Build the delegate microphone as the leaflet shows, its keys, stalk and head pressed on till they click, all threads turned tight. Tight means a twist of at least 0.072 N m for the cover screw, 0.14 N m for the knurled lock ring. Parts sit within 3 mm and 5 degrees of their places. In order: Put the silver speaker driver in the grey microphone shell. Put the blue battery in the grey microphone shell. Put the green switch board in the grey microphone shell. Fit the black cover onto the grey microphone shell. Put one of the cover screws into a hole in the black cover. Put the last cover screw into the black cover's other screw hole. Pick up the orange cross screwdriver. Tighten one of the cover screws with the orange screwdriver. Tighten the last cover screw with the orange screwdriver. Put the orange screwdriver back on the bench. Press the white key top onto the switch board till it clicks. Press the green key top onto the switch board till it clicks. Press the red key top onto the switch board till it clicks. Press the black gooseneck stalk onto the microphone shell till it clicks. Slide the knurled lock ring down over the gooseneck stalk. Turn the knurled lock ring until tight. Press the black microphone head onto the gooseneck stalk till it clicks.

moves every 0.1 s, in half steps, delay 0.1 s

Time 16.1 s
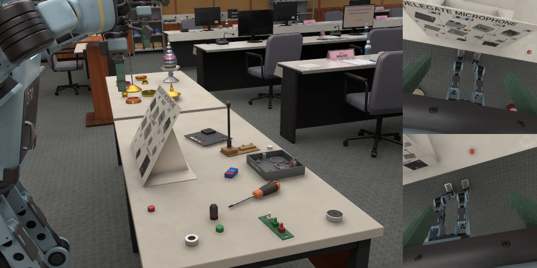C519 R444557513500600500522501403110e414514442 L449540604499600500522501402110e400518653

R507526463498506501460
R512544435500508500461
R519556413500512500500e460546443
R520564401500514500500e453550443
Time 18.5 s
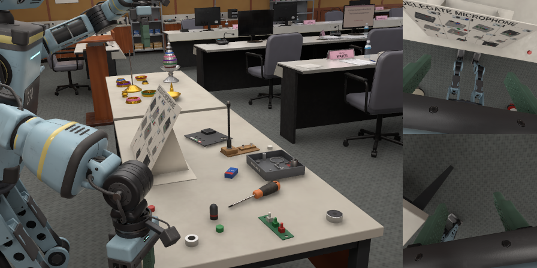C519 R469632399500600500466500406068e401547424 L449540604499600500522501402110e400518653

hold
hold
hold
hold
R500500500500502500500 B500500501
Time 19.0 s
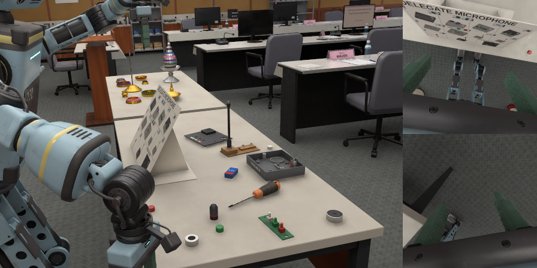C519 R469633398500600500466500406068e403549425 L449540604499600500522501402110e400518653

B504497507
B512493519
R504502500 B521488534
B528484547
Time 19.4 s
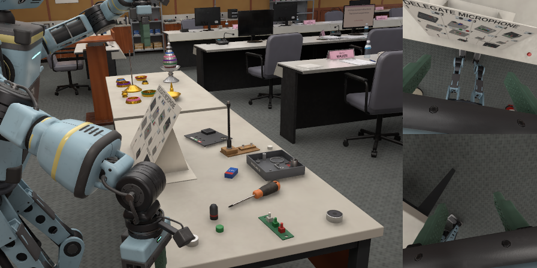C519 R477632402501600500469500405068e408549426 L449540607500600500526500403110e400518654

B535480558
B540477566
B544476572
B546475575
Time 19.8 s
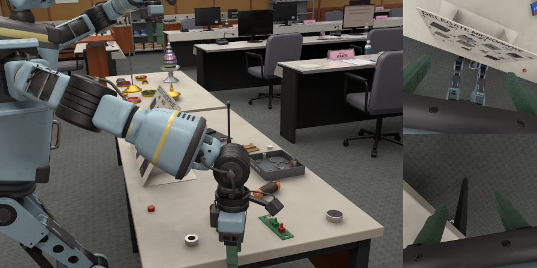C519 R520632425501600500486500401068e444549435 L456540621500600500543501409110e398518659

B546475575
B544476572
B540478566
B535481558
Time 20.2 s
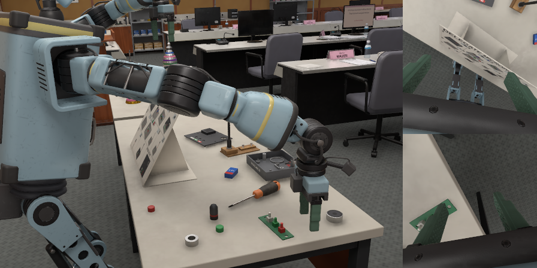C519 R566633464500600500508500400068e490549457 L461540641499600500561501421110e396518665

B528484548
B521488536
B513492522
hold
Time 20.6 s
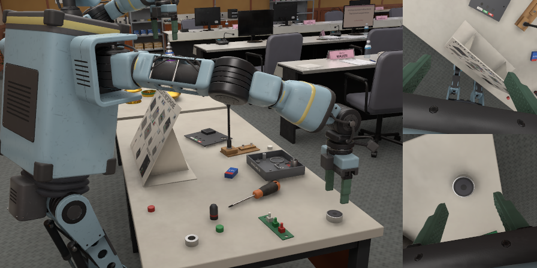C519 R589633492500600500521500402068e517549477 L461541654499600500571501430110e393518668

hold
hold
hold
hold
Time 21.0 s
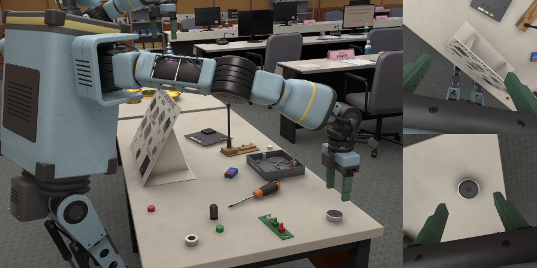C519 R589632492501600500522500402068e519549479 L460540653499600500572500430110e393518669

hold
hold
hold
R498514501
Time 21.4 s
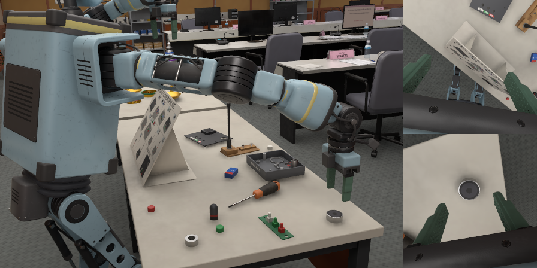C519 R589633492501600500522500402068e519549479 L460540654499600500572501430110e393518669

R498532501
R498552501
R498564501
R496562502
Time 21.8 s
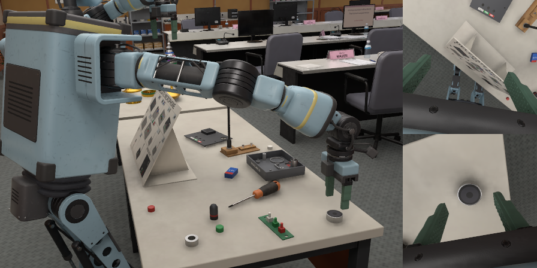C519 R589641493500600500522500402068e520552481 L461540654499600500572501430110e393518669

R498550501500498500500
R500532500
R500518500
R500506500
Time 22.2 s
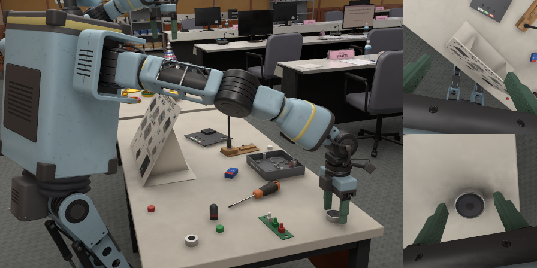C519 R589650493500600500523500403068e521559487 L461540654499600500572501430110e393518669

hold
hold
R500500500500500500460
R500500500500500500460
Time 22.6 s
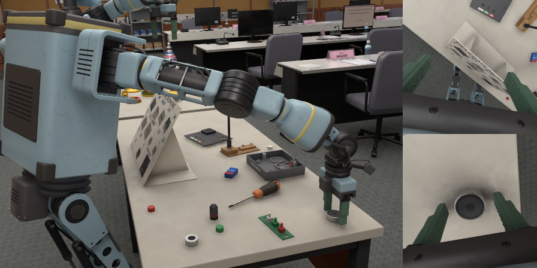C519 R589651493500600500523500403066e521559487 L460540654499600500572501430110e393518669

R500500500500500500460
R500500500500500500460
R500500500500500500490
R500500500500500500490
R500494500500500500490
R499484503
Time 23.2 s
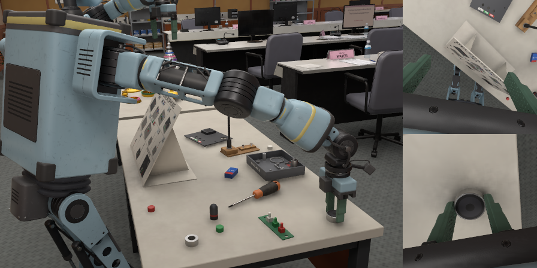C519 R589651493500600500523500403042e521559487 L460540654499600500572501430110e393518669

R496472517500496500500
R491458541500490500500
R485450569501484502500e502458488
R479450593501478502500e504460498
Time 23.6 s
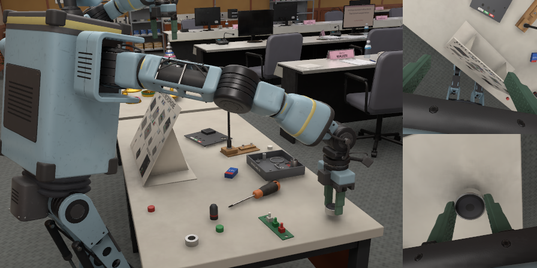C519 R588645497501600500526500403042e520554483 L461540654499600500572501430110e393518669

R474452607500472500500e507470506
R474452612500472500500e506474515
R474450612501472502500e511476526
R474452612501472502500e512478536
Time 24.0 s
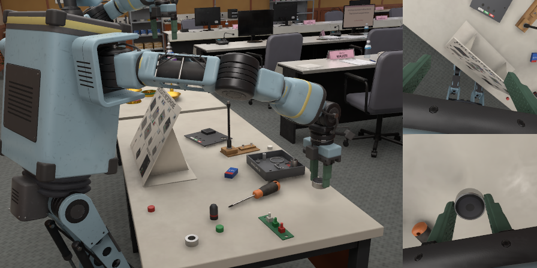C519 R583634518501600500544500410042e521547484 L460540654499600500572501430110e393518669

R474460612500472500500e513480542
R476466616500472500500
R471490615498470501500
R473506621500470500500
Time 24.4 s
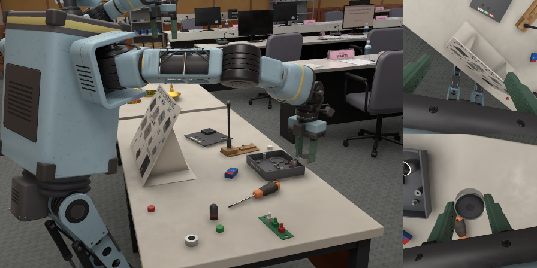C519 R577625542500600500561500421042e524543494 L460540654499600500572501430110e393518669

R473518621501472502500
R473524621501472502500e505514597
R472524622502470499500e500514601
R471524620501470497500
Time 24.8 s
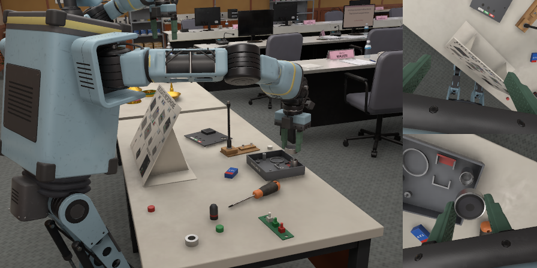C519 R571628568499600500577500436042e526545513 L461540654499600500572501430110e393518669

R476526605500476500500
R483530580500482500500
R490526549502488499500
R496518521
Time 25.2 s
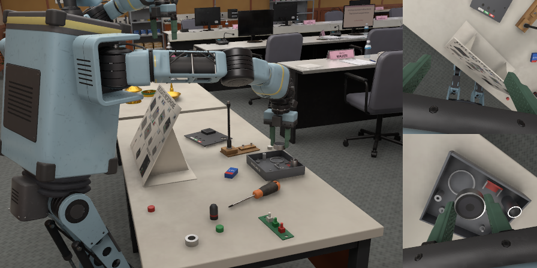C519 R566634590499600499587500452042e524551533 L460540654499600500572501430110e393518669

R500510504
R500506500500500500500
hold
hold
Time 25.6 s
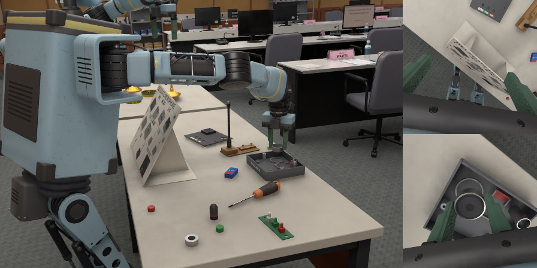C519 R565637593500600500589500454042e523553536 L460540654499600500572501430110e393518669

hold
R499510498
R499522498499500498500
R497536499
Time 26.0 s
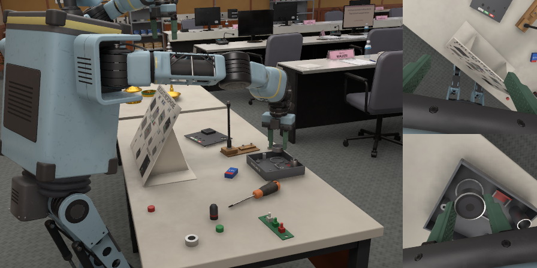C519 R565638593500600500589500454042e522554536 L460540654499600500572501430110e393518669

R498540501501500497500
R497536499
R500526500
R500516500
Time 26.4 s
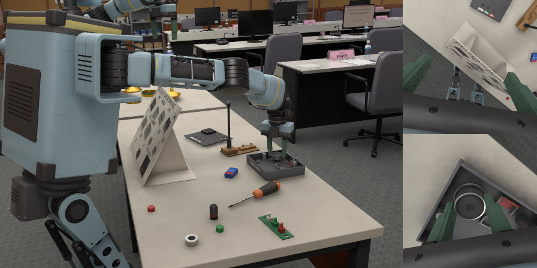C519 R565646593501600500589499454042e521558537 L461540654499600500572501430110e393518669

R500510500
hold
hold
R499502498500500500510
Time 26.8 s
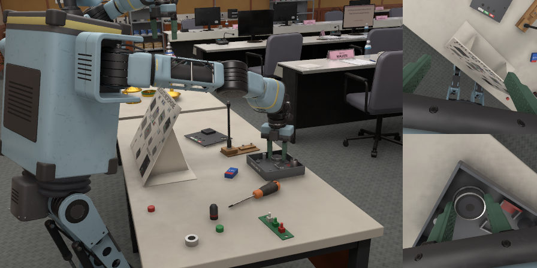C519 R565648593501600500589499454042e521560538 L460540654499600500572501430110e393518669

hold
hold
hold
R501496502
